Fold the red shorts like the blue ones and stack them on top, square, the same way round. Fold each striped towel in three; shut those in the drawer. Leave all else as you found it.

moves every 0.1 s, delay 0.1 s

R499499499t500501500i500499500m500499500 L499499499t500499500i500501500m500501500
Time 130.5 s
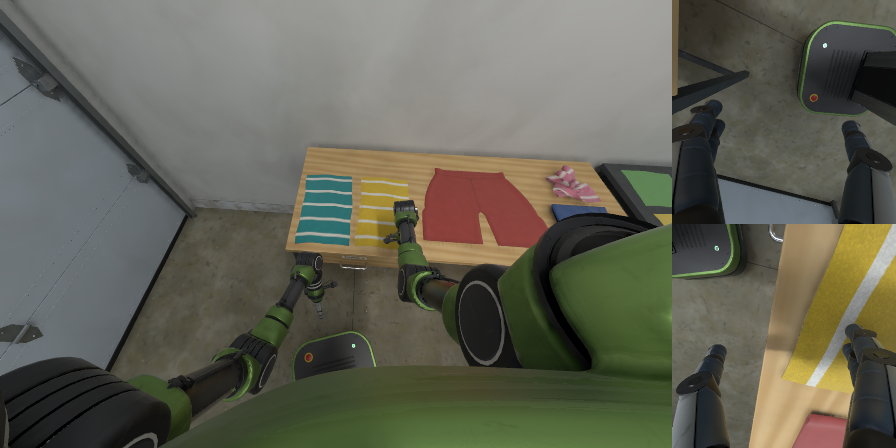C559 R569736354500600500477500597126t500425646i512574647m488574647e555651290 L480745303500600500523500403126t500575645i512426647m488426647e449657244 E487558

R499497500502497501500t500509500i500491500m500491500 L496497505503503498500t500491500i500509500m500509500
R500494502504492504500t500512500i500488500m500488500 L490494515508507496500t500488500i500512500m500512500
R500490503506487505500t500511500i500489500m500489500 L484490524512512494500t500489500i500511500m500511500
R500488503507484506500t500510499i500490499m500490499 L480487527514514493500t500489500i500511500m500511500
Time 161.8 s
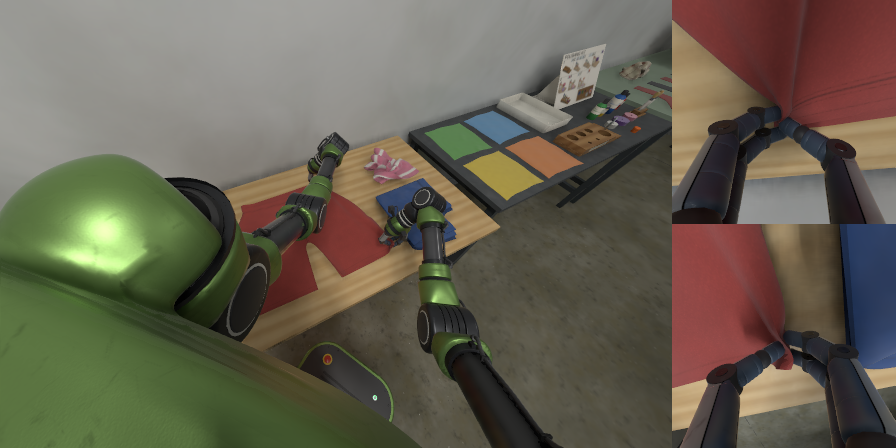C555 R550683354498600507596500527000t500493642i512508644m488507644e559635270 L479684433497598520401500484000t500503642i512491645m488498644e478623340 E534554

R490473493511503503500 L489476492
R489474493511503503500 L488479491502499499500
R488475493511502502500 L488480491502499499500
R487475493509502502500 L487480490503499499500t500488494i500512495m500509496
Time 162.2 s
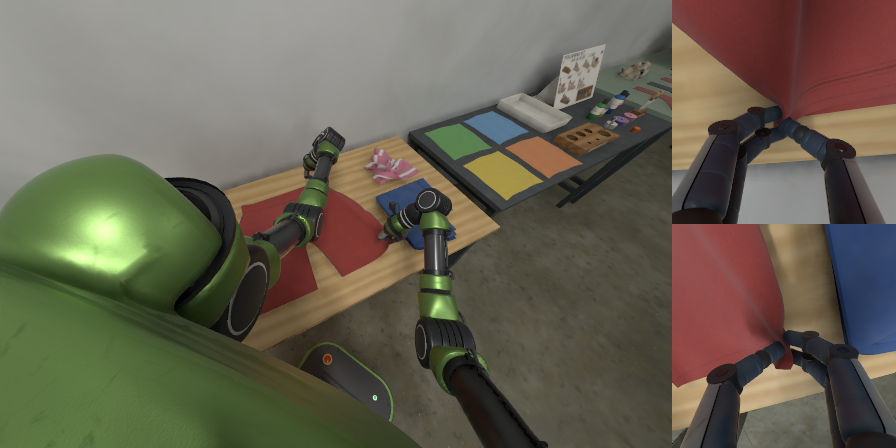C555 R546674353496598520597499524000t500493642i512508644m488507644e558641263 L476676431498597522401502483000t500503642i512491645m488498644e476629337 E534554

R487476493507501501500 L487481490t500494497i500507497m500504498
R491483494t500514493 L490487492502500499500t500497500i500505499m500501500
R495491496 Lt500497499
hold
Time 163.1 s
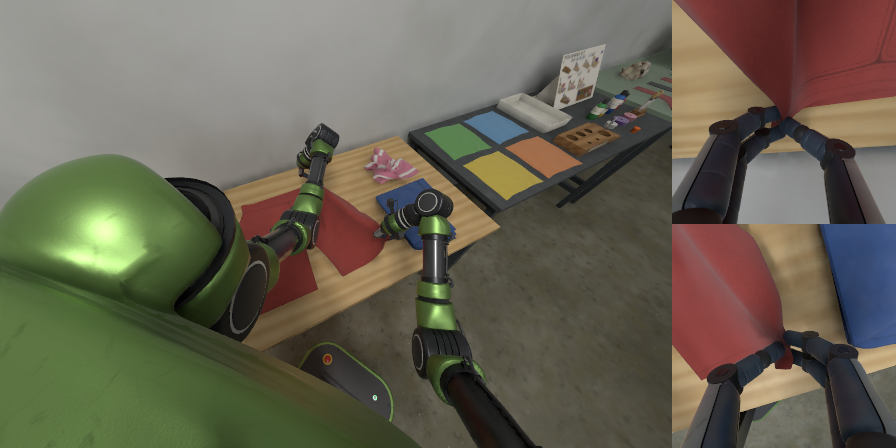C555 R542667351495596527597499523000t500493641i512507644m488507644e556644259 L472671428500597525402504483000t500504643i512490646m488497645e473633333 E534554

L500498499
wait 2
R495492496502501500500 L495494496501500500500t500495498
R489485493504501500500 L489489493502500499500
R484479491505501500500 L484486490503499499500
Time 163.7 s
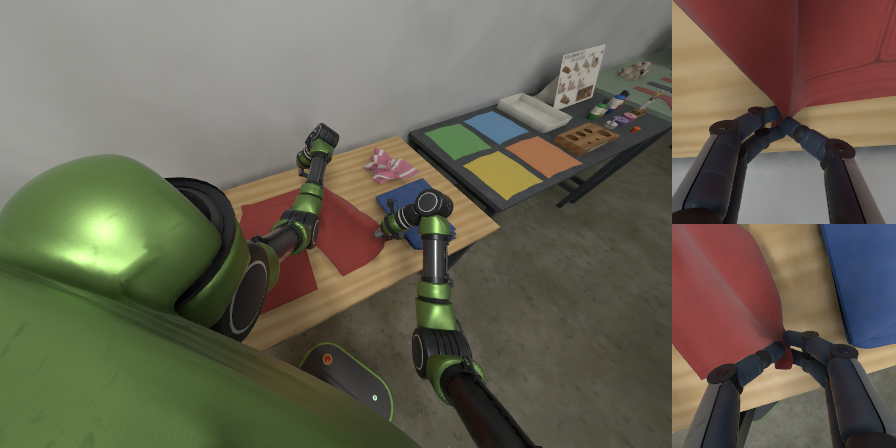C555 R542667351495596527597498522000t500493641i512507644m488507644e556644259 L471671428500597525402504483000t500504643i512491646m488497645e473633333 E534554

R482478490506501500500 L483485488504499499500
R482478490506501500500 L483486488504499499500
R481480489506501501500 L483486488504500499500
R480481489506501501500 L484487489504500499500
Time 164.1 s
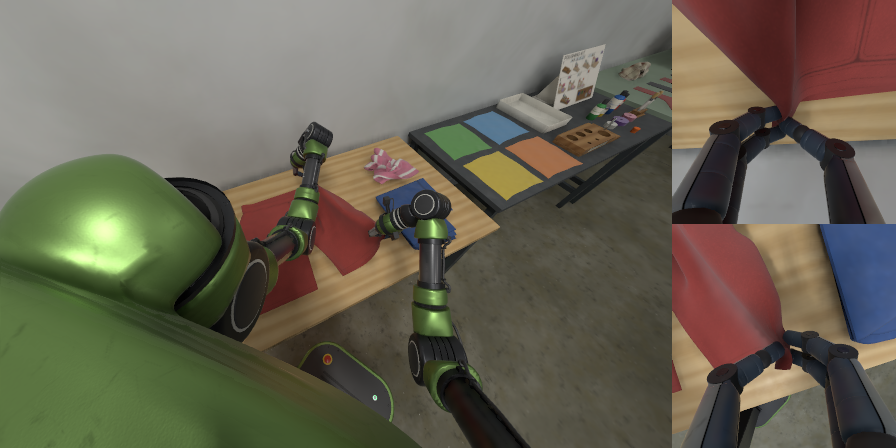C555 R537660349496594533598497521000t500493641i512507644m488507644e554646256 L466666425501596529402506482000t500504643i512490646m488497645e471637330 E534554

R479482489505501500500 L484486489504500498500
R479482489505501500500 L484487489504499498500
R478483488505501500500 L484486489504499498500
R479483488505501500500 L484488489504499499500
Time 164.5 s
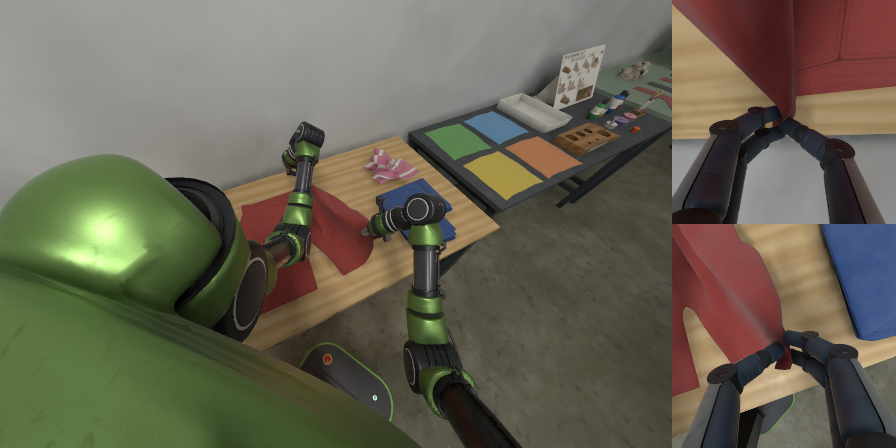C555 R530654346496592539598496520000t500493641i512507644m488507644e551647254 L461662422502594534402509482000t500504643i512490646m488497645e468640326 E534554

R479483488504501500500 L483488489504499499500
R479483489504500499500 L482489489504499498500
R478483489503500499500 L481490489504499498500
R478484488503500499500 L481491488504499498500
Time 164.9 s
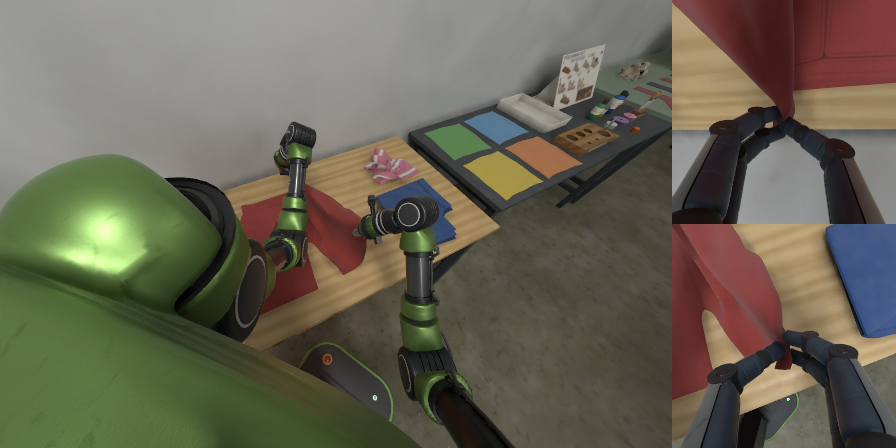C555 R523649343497590544598495518000t500493641i512507644m488507644e548649252 L455658419504593538402511482000t500504643i512491646m488497645e465642323 E534554

R478485488503500499500 L481492488504499498500
R477486487503500499500 L481494488504499498500
R476486487503500499500 L480494488504499498500
R476487487503501499500 L480495488504499498500
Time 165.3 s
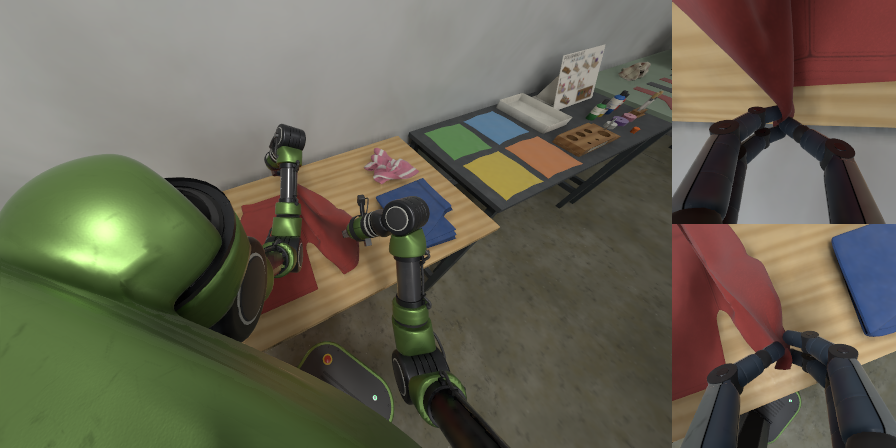C555 R516644339498588547598493518000t500493641i512507644m488507644e545649251 L449656416505591542403515481000t500504643i512491646m488497645e462645320 E534554

R475488487503501499500 L479496488504499498500
R475489486503500499500 L480497488504499498500
R476490487503500499500 L481498488504499498500
R483493490 L487498492
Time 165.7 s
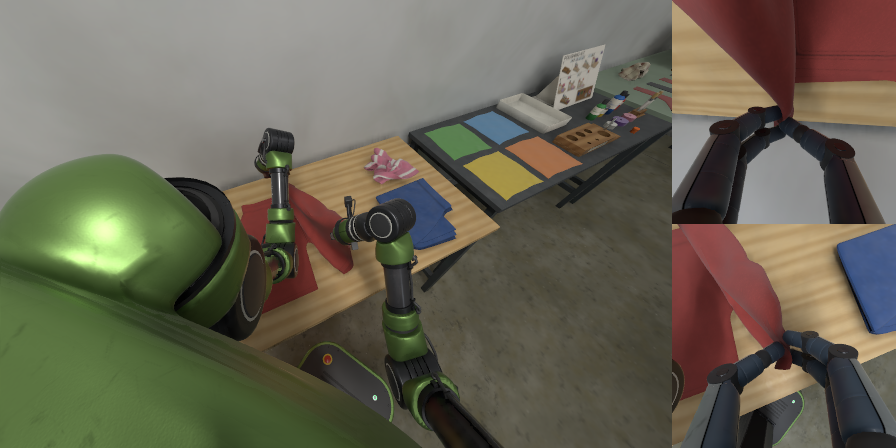C555 R507640335500587550598491517000t500493641i512507644m488507644e541649250 L442655412507588546403518481000t500504643i512491646m488497645e459647316 E534554

R491496494 L492498495502500500500
hold
hold
hold
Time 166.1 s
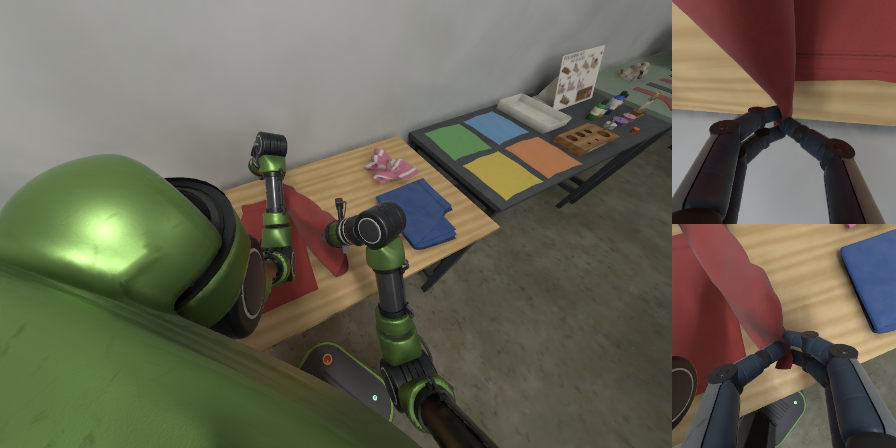C555 R503638333500586551598490517000t500493641i512507644m488507644e539649249 L439655411508587549404519481000t500504643i512491646m488497645e458649314 E534554

hold
hold
hold
hold
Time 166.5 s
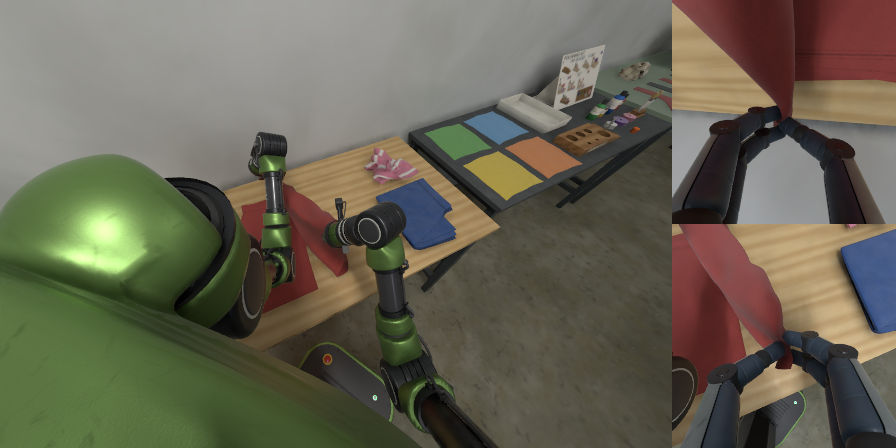C555 R503638333500586551598490517000t500493641i512507644m488507644e539649249 L439655410508587549404519481000t500504643i512491646m488497645e458649314 E534554

hold
hold
R500499498
hold
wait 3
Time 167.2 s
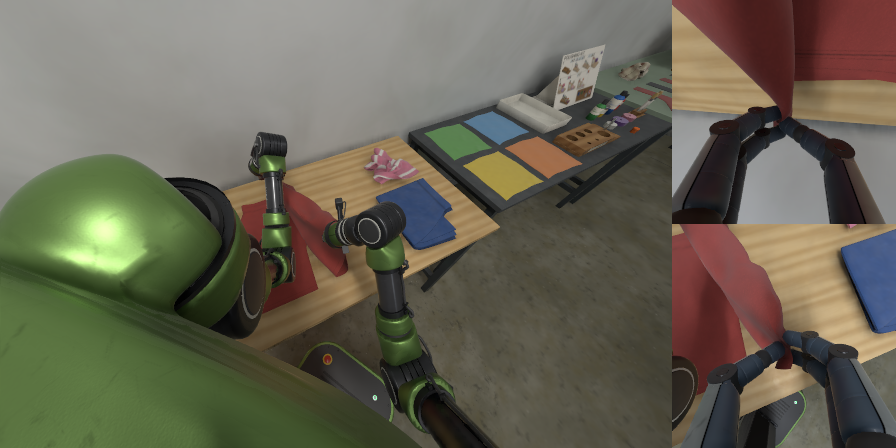C555 R503638333500586551598490517000t500493641i512507644m488507644e539649249 L439655410508587549404519481000t500504643i512491646m488497645e458649314 E534554

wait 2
L501499499
R501499499 B499501499
R502499500 L502499499
R502499500 L502499499 B498501500
R503499500 L503499500 B497501500
R504499500 L504499500 B497502500
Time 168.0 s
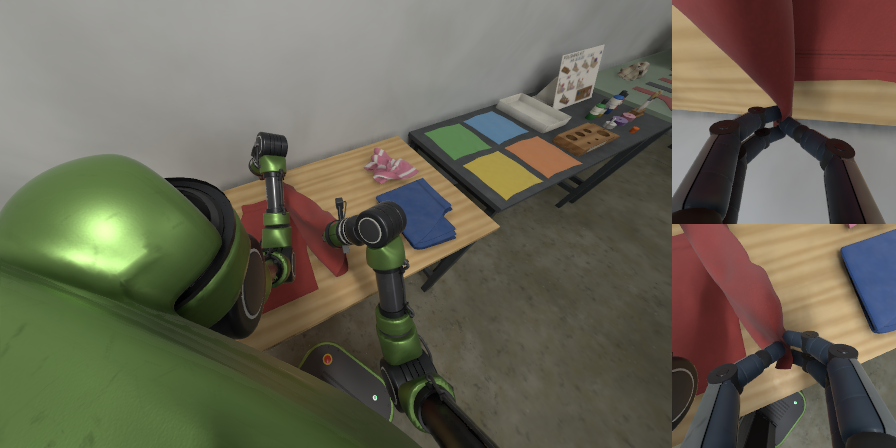C555 R503638333500586551598490517000t500493641i512507644m488507644e539649249 L439655411508587549404519481000t500504643i512491646m488497645e458649314 E534554

R505499500 L504498501 B496502500
R506499502 L505499502 B496503500
R507499502 L506499502 B495503499
R507499502 L507498502 B494504499
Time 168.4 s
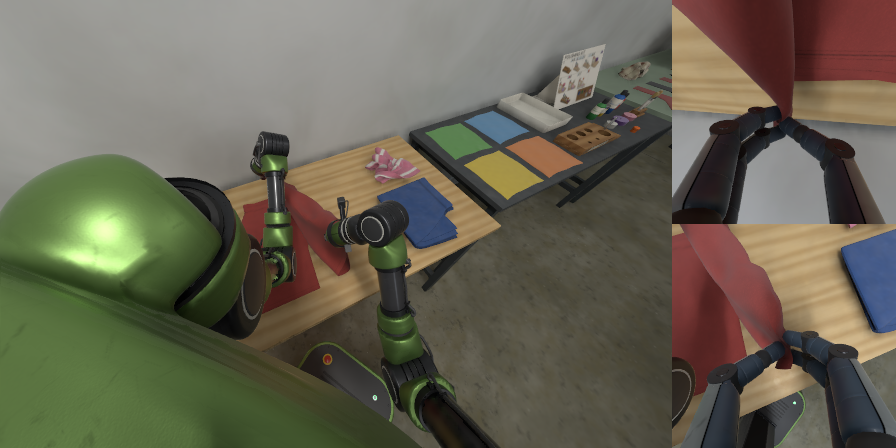C555 R505638334500586551598490517000t500493641i512507644m488507644e540649249 L441655411508587548404519481000t500504643i512491646m488497645e458648314 E534554

R508499502 L507498502 B493504499
R508499502 L508498502 B493504500
R509499503 L508499502 B493504500
R511499504 L510499503 B492505499
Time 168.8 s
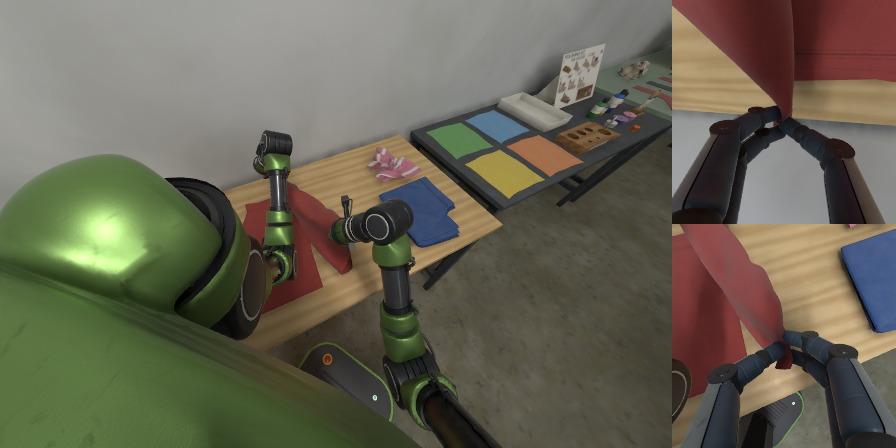C555 R507638335500586551598490517000t500493641i512507644m488507644e541649250 L443655412508587549404519481000t500504643i512491646m488497645e459648315 E534554

R512499504 L511499504 B492505499
R511499504 L511499504 B491505499
R512499504 L511498504500499499500 B491506499
R513499505 L512498504 B490506499
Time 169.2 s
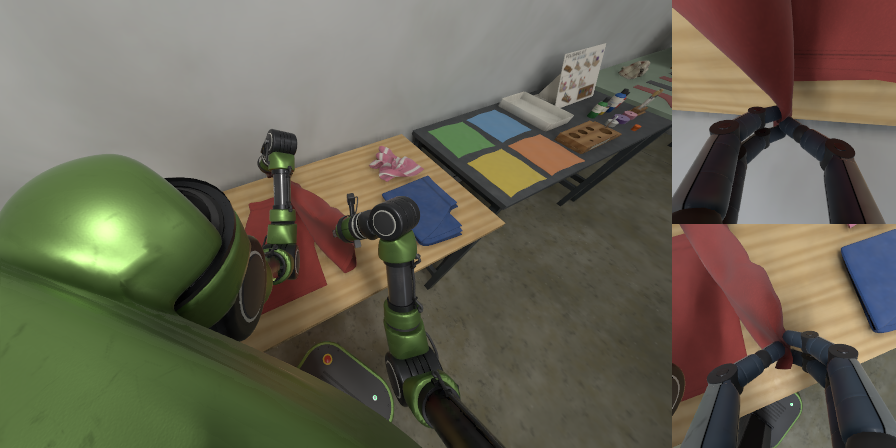C555 R511638337500586551598490517000t500493641i512507644m488507644e542648251 L446655414508587548404519481000t500504643i512491646m488497645e460647316 E534554

R513499506501499499500 L512498505 B489506499
R514500506 L513499506 B489507499
R515499505 L514498505 B489507499
R515499506500500500500 L514499506 B488507499
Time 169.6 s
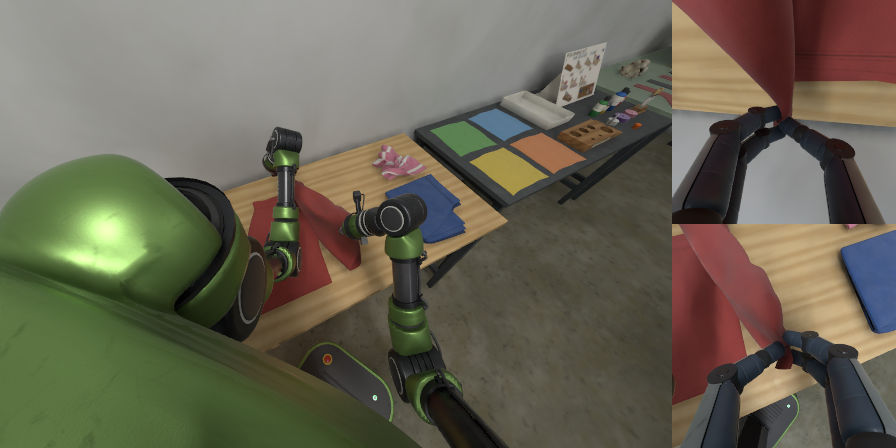C555 R515638339500586551598489518000t500493641i512507644m488507644e544648252 L450655416508587548404520480000t500504643i512491646m488497645e462646318 E534554

R516499507 L515499506 B487507499
R516499507 L515498506 B487508499
R516499507 L515498506501499500500 B487508499
R517499507500499500500 L516499507 B487508499
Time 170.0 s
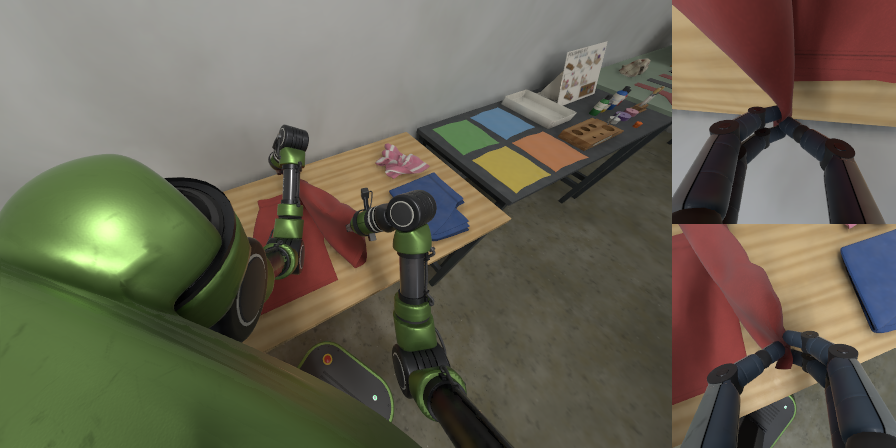C555 R520638342500586551598489518000t500493641i512507644m488507644e546647254 L455655419508587548404520480000t500504643i512491646m488497645e464645320 E534554

R518499508 L517499507 B487508499
R518499508 L517498507 B486509499
R518499508 L518498507 B486509498
R518499508 L517499507 B485509498
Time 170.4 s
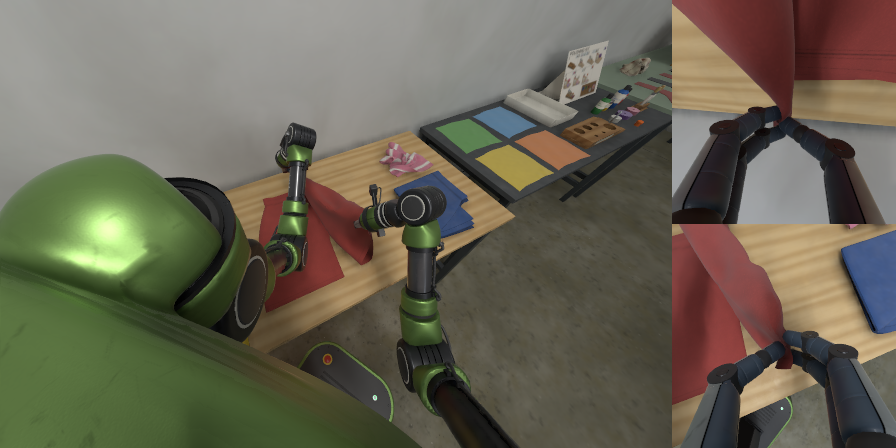C555 R525638345500586551598489519000t500493641i512507644m488507644e548646256 L460655421507587549404520480000t500504643i512491646m488497645e466644321 E534554

R519499508 L517499507 B485509499
R519499508 L518498508 B485509499
R519499508 L518498508 B485509499
R520499509 L519499508500499500500 B485509499
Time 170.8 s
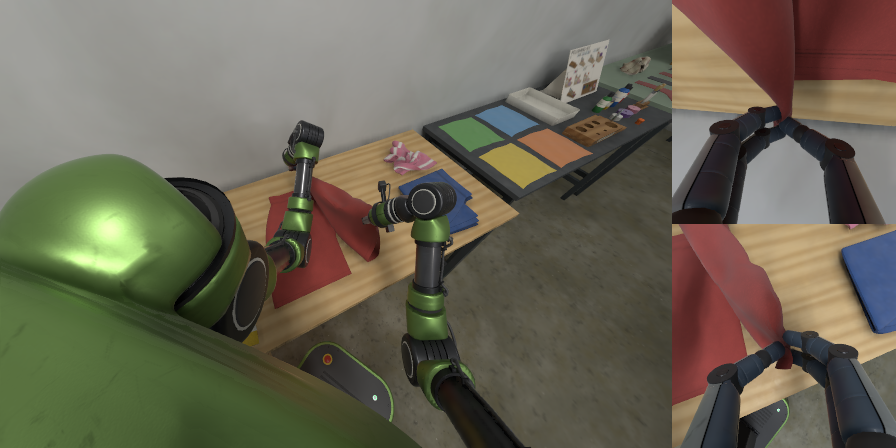C555 R531638348500586551598489519000t500493641i512507644m488507644e551645258 L466655424508587549404520480000t500504643i512491646m488497645e469642324 E534554

R520499509501499500500 L518498508 B485509499
R520499509 L518498508 B485509498
R519499509 L518498508 B485509498
R519499508 L519499508 B485509499
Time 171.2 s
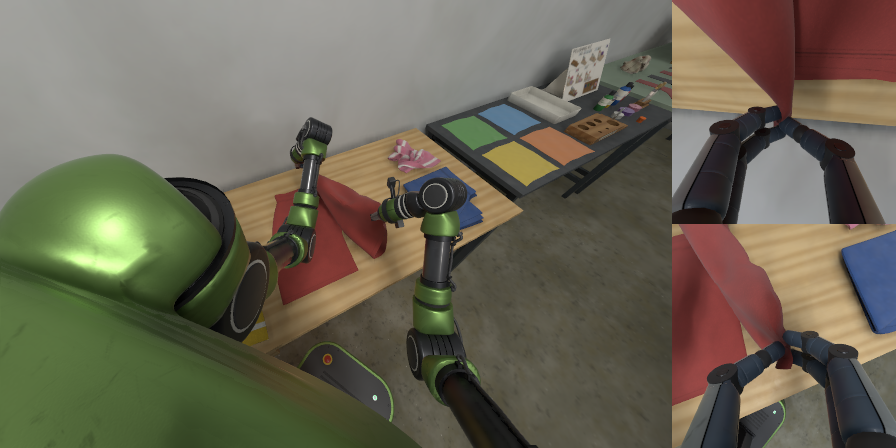C555 R538638352499586551597489519000t500493641i512507644m488507644e554644260 L472655427507587549404520479000t500504643i512491646m488497645e471639326 E534554

R519499508 L519498508 B485509499
R520499509 L518499508 B484509498
R520499509 L518498508 B484509498
R519499509500499500500 L518498508 B485509499
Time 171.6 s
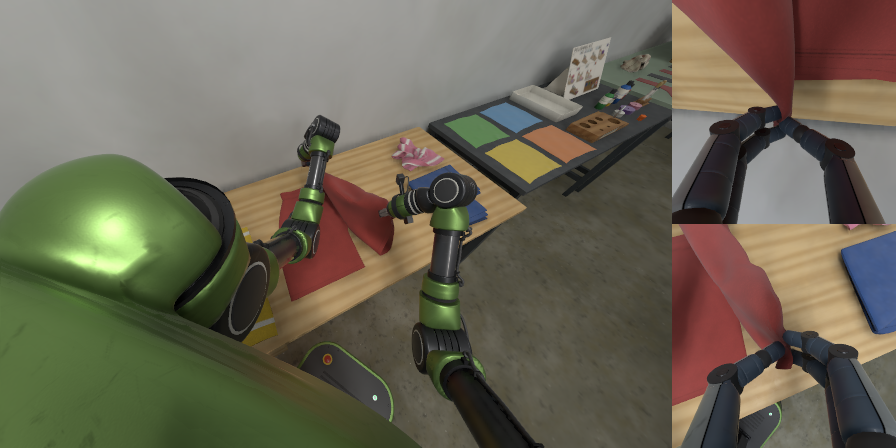C555 R544638355499586552597489520000t500493641i512507644m488507644e557642262 L478655430507587549404520479000t500504643i512491646m488497645e474637329 E534554

R519499508 L518498508500499500500 B485509499
R519499509 L518499509 B485509499
R519499509 L518498508 B485509499
R519498508 L517498507 B486509499
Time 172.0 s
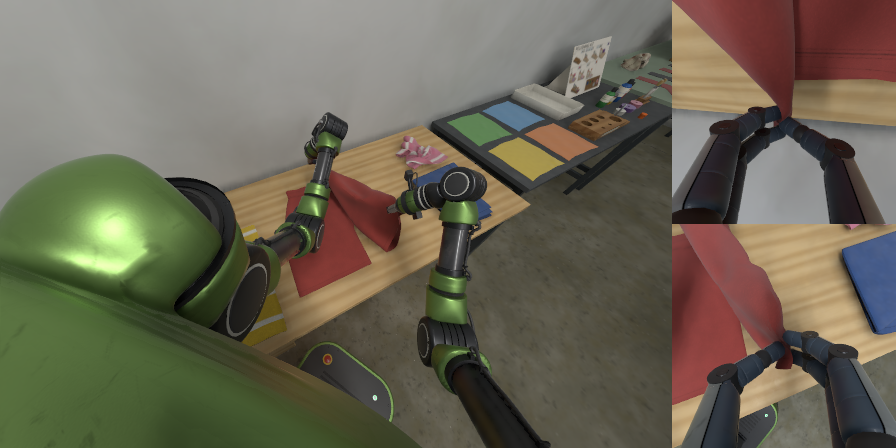C555 R550639359499586551597489521000t500493641i512507644m488507644e559640264 L484655434507587549404520478000t500504643i512491646m488497645e477633332 E534554

R518498508 L517498507 B486509498
R518498508 L517499508 B486509498
R518500508 L517499508 B486508499
R517499508 L516498507 B487508499
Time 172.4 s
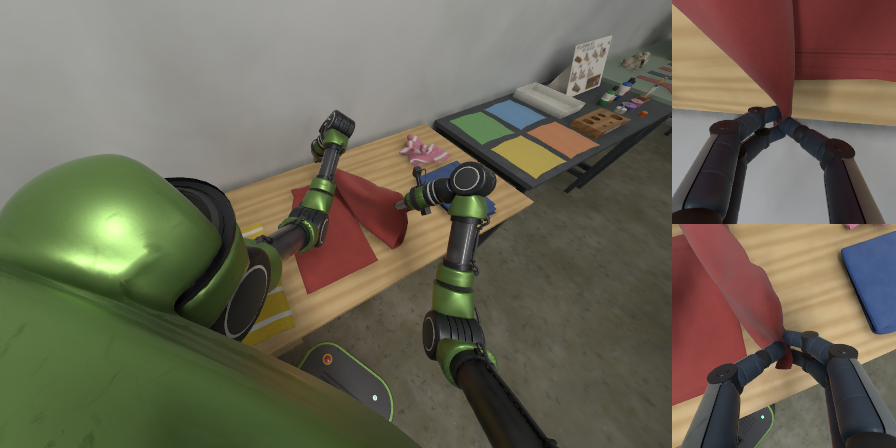C555 R556638362499586551597489521000t500493641i512507644m488507644e562638267 L489655437506587549404519478000t500504643i512491646m488497645e480630334 E534554

R517499508 L516498506 B487508499
R517499508500499500500 L516498507 B487508499
R515499507 L515499507500499500500 B487507499
R515498506 L514498506 B488507499
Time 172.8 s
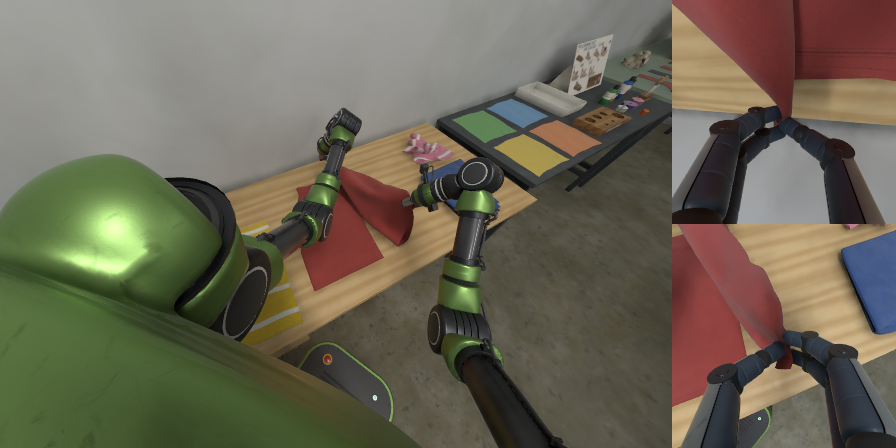C555 R562639365498586551597489521000t500493641i512507644m488507644e565635269 L494655440506587549404519478000t500504643i512491646m488497645e482627337 E534554

R515498506 L514498506 B489507499
R515499506 L513498505 B489507499
R514499507 L513498506 B489507499
R513499506 L512498505 B490506499
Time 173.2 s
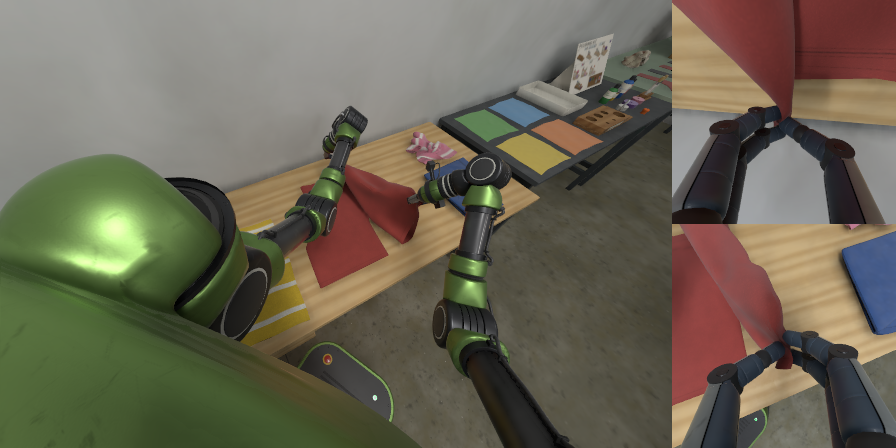C555 R566638368498586551597489522000t500493641i512507644m488507644e567633271 L499655442506587549405519477000t500504643i512491646m488497645e485623339 E534554

R512499505 L512498505 B490506499
R512499505 L512499504 B491506499
R512499504 L511499504 B491505499
R510499504 L509498504 B492504499
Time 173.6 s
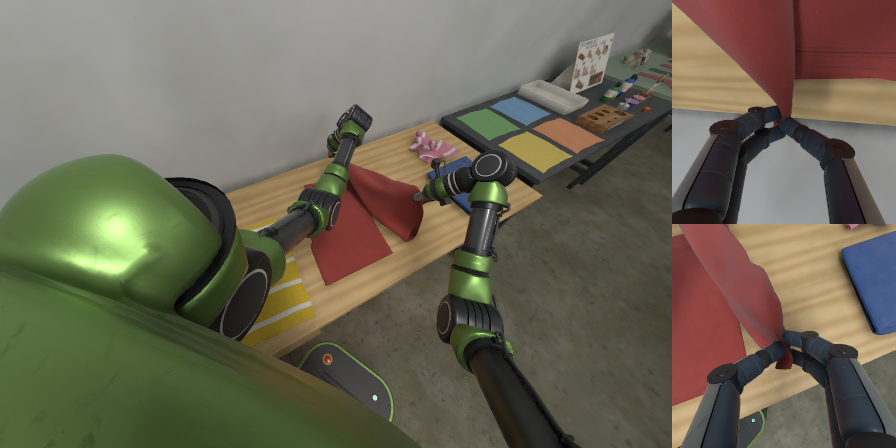C555 R571638370498586551597489521000t500493641i512507644m488507644e570631272 L503655444506587549405519477000t500504643i512491646m488497645e487619341 E534554

R510499503 L509498503 B492504500
R510499503 L509498502 B493505500
R509499503 L508498503 B494504499
R507498503 L507499503 B494504499
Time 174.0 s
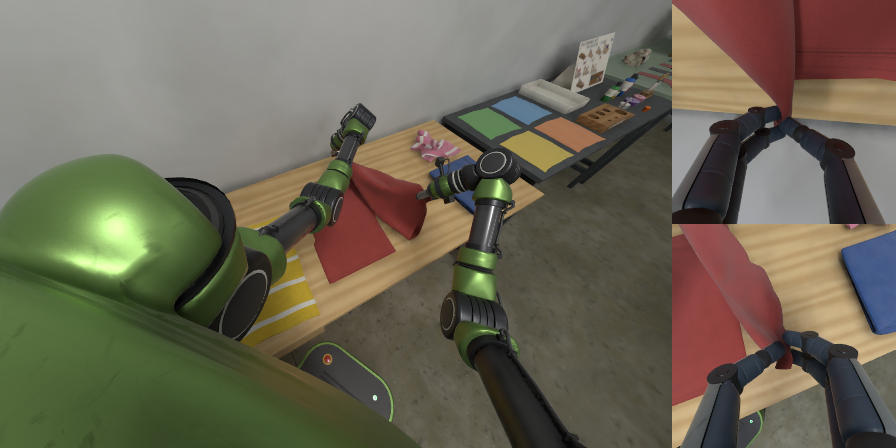C555 R574639372498586551597489522000t500493641i512507644m488507644e571629274 L506655446506587549405519477000t500504643i512491646m488497645e489616343 E534554

R507499503 L507498502 B495503500
R506499502 L506498501501499500500 B495503500
R505499501500499500500 L505498501 B496502499
R505499501 L504499500 B497502499
